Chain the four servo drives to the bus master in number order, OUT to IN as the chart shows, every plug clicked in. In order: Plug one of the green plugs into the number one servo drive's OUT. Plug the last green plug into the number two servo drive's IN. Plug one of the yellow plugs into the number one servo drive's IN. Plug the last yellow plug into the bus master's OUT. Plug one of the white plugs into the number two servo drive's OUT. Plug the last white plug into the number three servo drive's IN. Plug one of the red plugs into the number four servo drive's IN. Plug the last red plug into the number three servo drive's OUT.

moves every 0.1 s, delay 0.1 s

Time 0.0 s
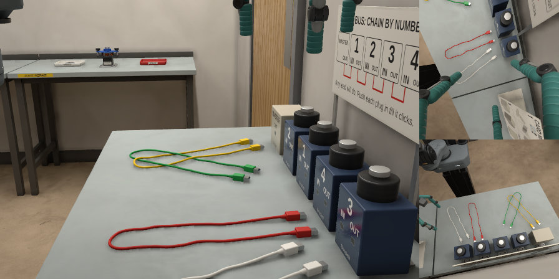C518 R524510382503599511588492547128e465419374

hold
B500505500
B500517500
B500532500
B499546500
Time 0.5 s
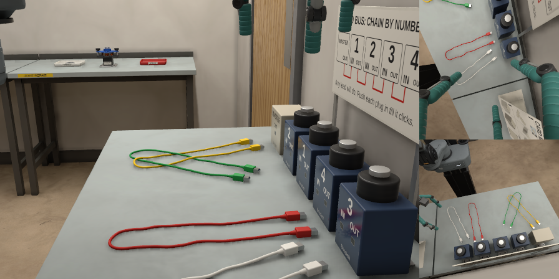C518 R524510387503599511588492547128e465419381

B499553500
B500554499
B500549499
B499539500
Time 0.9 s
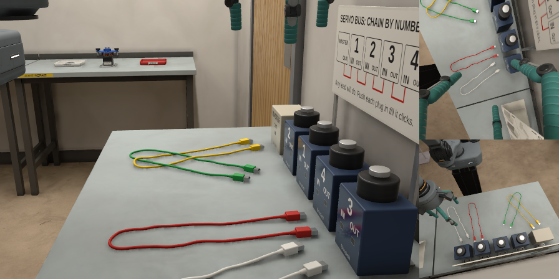C518 R523510412503599510588492547128e464419404

B499524500
hold
hold
hold
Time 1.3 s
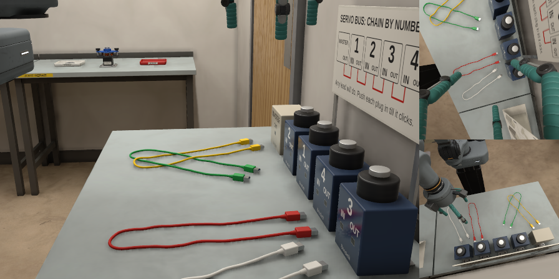C518 R522509417503599510588492547128e463419410

hold
hold
hold
hold
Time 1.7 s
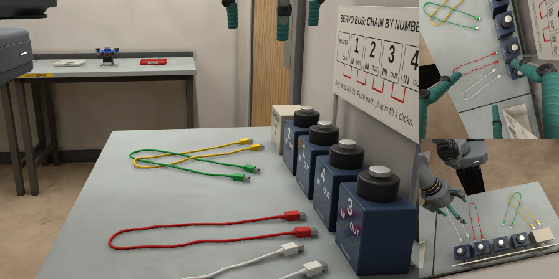C518 R522509417503599510588492547128e463419409

hold
hold
hold
hold
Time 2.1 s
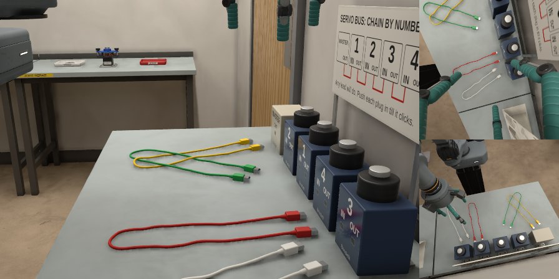C518 R522509417503599511588492547128e463419409

R501502502
R503504506500499499500
R505508512501497498500
R507512519501496498500e506504503
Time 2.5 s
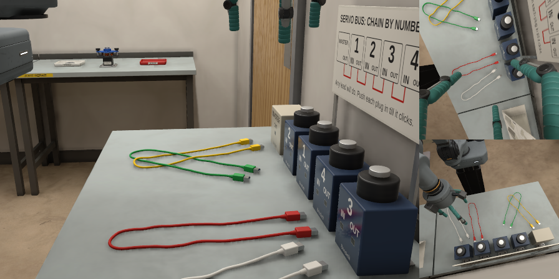C518 R523511420504599511587491549128e464420411

R508516524501496497500e508505505
R509519530502495496500e507505508
R509522537503495495500e508507510
R507525543503494495500e509508513
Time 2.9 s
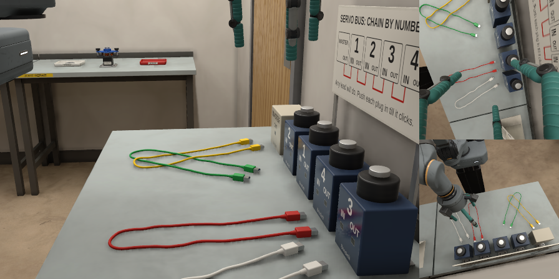C518 R527520433508599514583485555128e468423414

R504528547504494494500e508509516
R501530551505495494500e507510518
R496531555505495493500e505512521
R491532557505495493500e504513524
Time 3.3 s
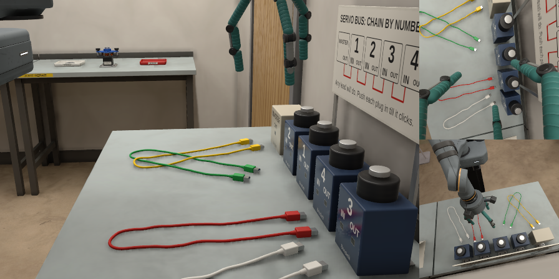C518 R528533454515597520576476560128e472427422

R485533556505495493500e501514526
R480534554505496492500e497516527
R476534551505498492500e494518529
R474531546505501492500e489518529
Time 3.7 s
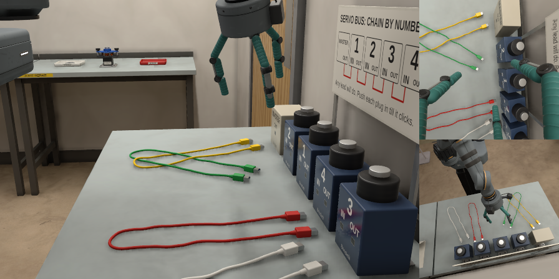C518 R520548478523594527570465562128e472434435

R476528539506505491500
R480523530507510490500e482519526
R487517519508514490500e481520520
R494512506507517490500
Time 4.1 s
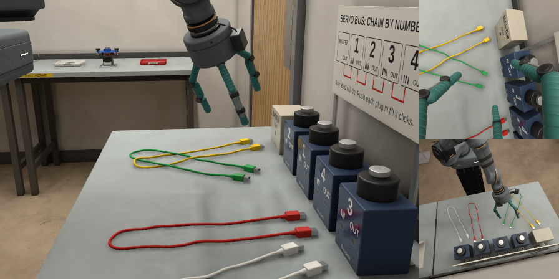C518 R512558491540587530572450549128e465442447

R500507496507519489500
R503504487506520488500
R505499481505520486500
R505495475504519486500
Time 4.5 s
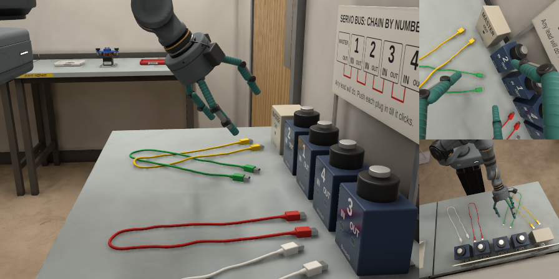C518 R513560487562575523572434522128e458448454

R504491473503517486500
R504489472501514486500
R503488474500512487500
R501488476500510488500
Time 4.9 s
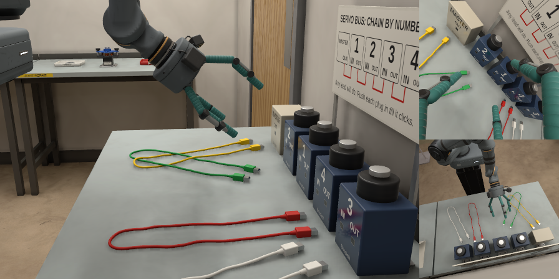C518 R514555475579560510560420505128e451453457

R500487480500508489500
R500488483499507490500
R499491488499505493500
R499494492499503495500
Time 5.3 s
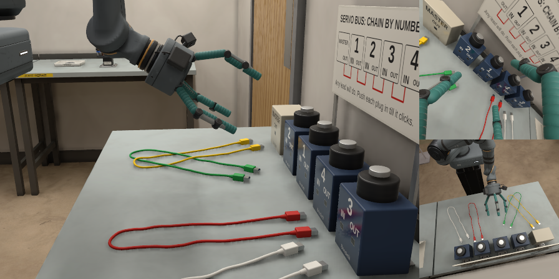C518 R514550468587549502549413500128e447456459

R500497496
hold
hold
R497506503500502499460
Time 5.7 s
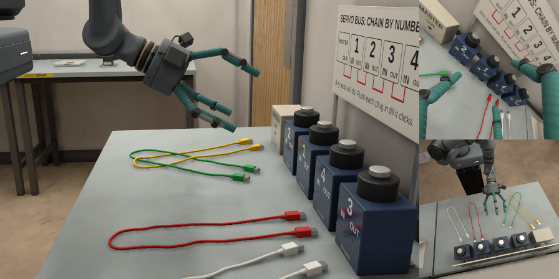C518 R514550467588547500547412500128e446456459

R493513507500503499460
R489518512500505500460
R487521513500506500460
R487523513500506500460
